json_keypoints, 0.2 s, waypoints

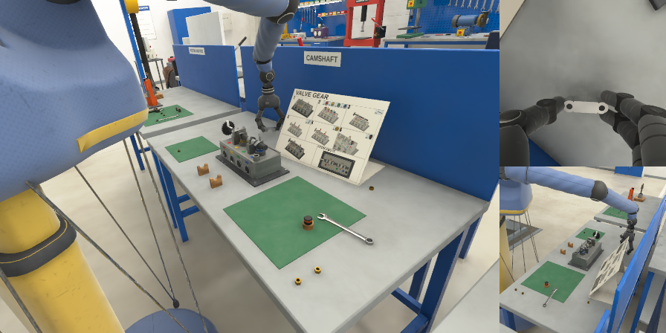R 954 -97 45, 1 0 -100, -28 96 -1, 52, tips 0 -37 176, 15 36 178, -15 38 178. Camera -250 -681 539, 75 46 -47, 48 -87 -10
{"arm": {"points": [953.2, -97.0, 164.9, 964.2, -131.8, 45.1, 943.9, -63.2, 44.7], "thumb": [0.0, -37.3, 176.4], "index": [15.2, 35.7, 177.6], "middle": [-15.2, 37.7, 178.0]}}

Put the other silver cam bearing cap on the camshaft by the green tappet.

{"arm": {"points": [914.9, -109.0, 201.3, 925.7, -135.7, 81.4, 905.5, -82.9, 81.2], "thumb": [0.0, -22.0, 173.0], "index": [15.2, 24.3, 175.4], "middle": [-15.2, 24.5, 175.6]}}
